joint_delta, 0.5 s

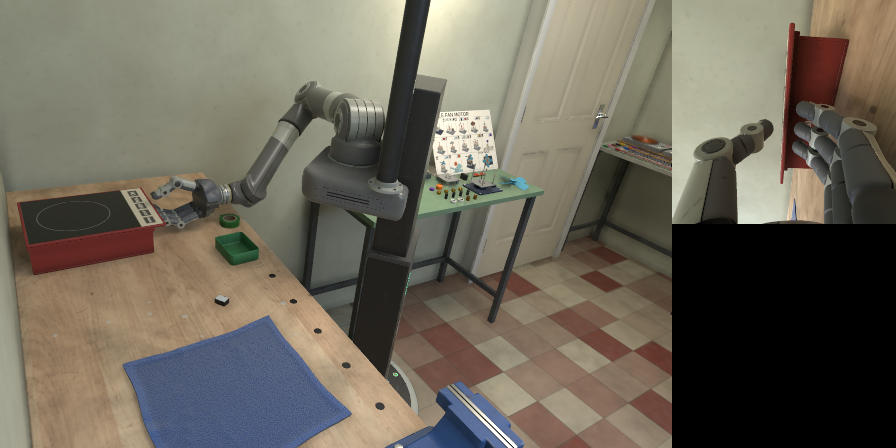R joints 57 92 43 126 90 53 -52, 556 201 963, 66 75 0, 0 0 -100, 28, tips 0 -27 176, 30 24 178, 0 24 178, -30 24 178. Torso joints 861. Base. Camera -201 1317 1615, 19 -87 -46, -96 -27 12

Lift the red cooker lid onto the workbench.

R470513522476533488493485t500511498i500492499m500492499r500492499 B500500500
